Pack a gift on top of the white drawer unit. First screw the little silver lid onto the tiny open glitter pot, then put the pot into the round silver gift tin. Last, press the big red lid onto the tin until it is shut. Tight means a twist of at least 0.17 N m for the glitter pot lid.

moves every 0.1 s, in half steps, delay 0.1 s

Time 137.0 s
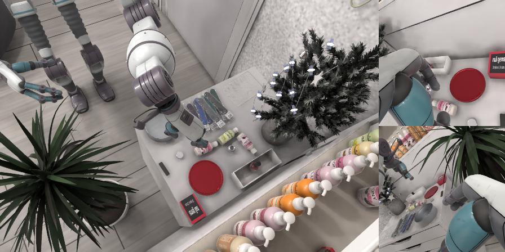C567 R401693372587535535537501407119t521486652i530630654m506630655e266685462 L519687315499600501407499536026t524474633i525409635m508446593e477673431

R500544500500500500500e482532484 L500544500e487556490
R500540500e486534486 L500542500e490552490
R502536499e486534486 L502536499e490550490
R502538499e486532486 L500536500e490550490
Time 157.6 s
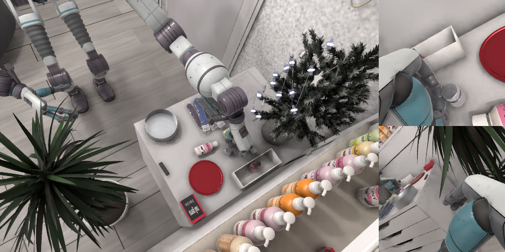C567 R402733372587534534536500407119t521486652i530630654m506630655e251715444 L575734324499600500434499575000t524452632i528434634m509446590e504705442

L503468500499482498500t500514500i498483500m500500502
L498468501500466500500t500508500i499492500
L492476496500452500500
L488486492502440499500
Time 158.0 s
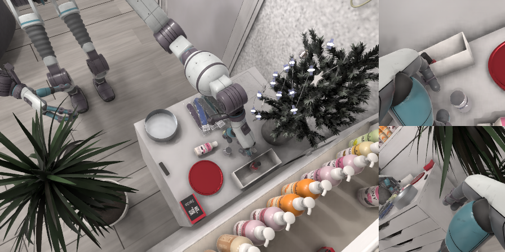C567 R402733372587534534536500407119t521486652i530630654m506630655e251715444 L575728325500600499425500566023t524471633i525411635m509446593e504704440

L487496490502432499500
L484498490502430499500
L484500490502432499500
L484500490504432499500
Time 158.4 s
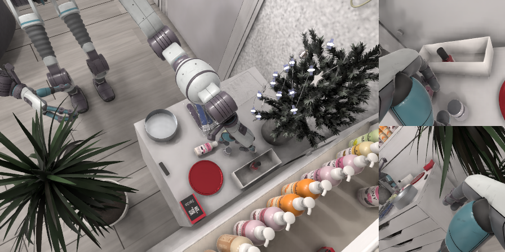C567 R402733372587535534536500407119t521486652i530630654m506630655e251715444 L573726323499600499405500531025t524473633i525410635m509446593e497705430

L487502490504432499500
L487502490504432499500e476460427
L487508493503436498500e479456432
L489512493503444498500e479456438
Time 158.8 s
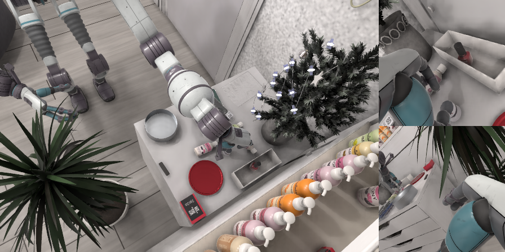C567 R402733372587534534536500407119t521486652i530630654m506630655e251715444 L570726321499600499403499477025t524473633i525410635m509446593e491699415

L491518495503460500500e483466452
L495522497503476500500
L500520500502488499500
L499516498502494499500
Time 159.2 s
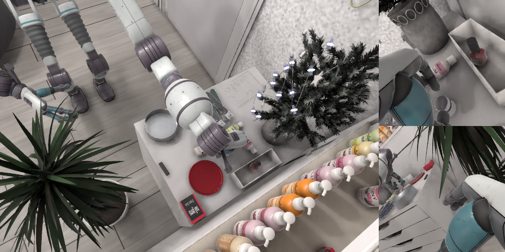C567 R402733372587534534536500407119t521486652i530630654m506630655e251715444 L568729320500600500414500448025t524473633i525410635m509446593e488693406

L499508498
hold
hold
L501498504
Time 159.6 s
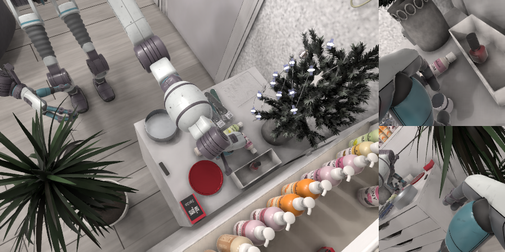C567 R402733372587534534536500407119t521486652i530630654m506630655e251715444 L568732320500600500416500446025t524473633i525410635m509446593e487692405

L502496506t500498500i500502500
Lt500495500i501505500
hold
Li501505500
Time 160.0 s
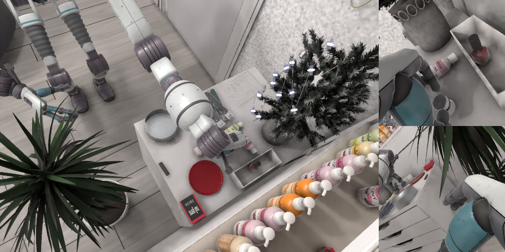C567 R402733372587534534536500407119t521486652i530630654m506630655e251715444 L569731321500600500416500446020t524470633i525413635m509446593e487693405

Lt500498500i500505500
L498500501i500505500
Lt500498500i500505500
Lt500497500i501505500
